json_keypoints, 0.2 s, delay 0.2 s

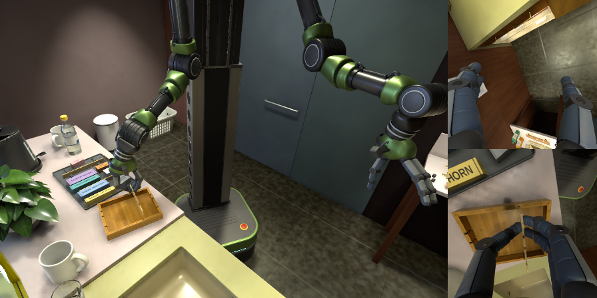R 249 -435 72, -3 12 -99, -21 97 12, 0, tips 0 -7 144, 12 7 146, -12 7 146. L 727 221 305, 48 0 -88, -88 0 -48, 126, tips 0 75 145, 12 -74 147, -12 -74 147. Base. Camera 1002 -383 711, -78 32 -54, 35 94 6
{"right": {"points": [253.0, -449.2, 191.2, 251.5, -444.7, 70.8, 247.3, -425.3, 73.3], "thumb": [0.0, -7.1, 144.4], "index": [11.5, 7.0, 145.8], "middle": [-11.5, 7.0, 145.9]}, "left": {"points": [669.8, 220.8, 410.0, 662.8, 220.8, 269.7, 791.2, 220.8, 339.5], "thumb": [0.0, 75.2, 145.4], "index": [11.5, -74.1, 146.5], "middle": [-11.5, -74.1, 146.5]}, "base": [0.0, 0.0, 0.000]}

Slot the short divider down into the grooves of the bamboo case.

{"right": {"points": [255.2, -448.7, 181.0, 254.1, -444.0, 60.7, 249.8, -424.6, 63.1], "thumb": [0.0, 14.4, 132.9], "index": [11.5, -12.6, 135.9], "middle": [-11.5, -12.6, 136.0]}, "left": {"points": [669.6, 220.6, 410.1, 662.9, 220.7, 269.8, 791.2, 220.6, 339.7]}, "base": [-0.2, -0.1, 0.000]}
